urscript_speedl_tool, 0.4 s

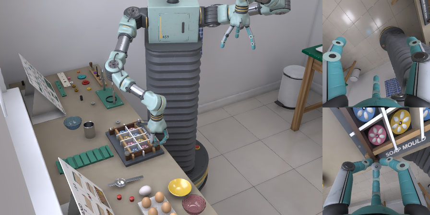R -30 1138 1357, 0 100 0, 50 0 87, 19, tips 0 -17 146, 16 8 146, -16 9 146. L 359 694 1564, 0 100 0, -93 0 -37, 142, tips 0 82 147, 71 -41 147, -71 -41 147. Base. Camera 1200, 0 56 83, 100 1 0

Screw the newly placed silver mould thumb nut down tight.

speedl(in_tool([0.000, 0.000, -0.002, 0.01, 0.00, 2.24]), a=5) # right
rq_move(247) # right
set_thumb([0.000, 0.000, 0.000]) # right
set_index([0.001, 0.003, 0.002]) # right
set_middle([0.000, 0.000, 0.000]) # right
speedl(in_tool([0.000, 0.000, 0.000, 0.00, 0.00, 0.00]), a=5) # left
rq_move(0) # left
set_thumb([0.000, 0.000, 0.000]) # left
set_index([0.000, 0.000, 0.000]) # left
set_middle([0.000, 0.000, 0.000]) # left
set_base([0.000, 0.000, 0.000])
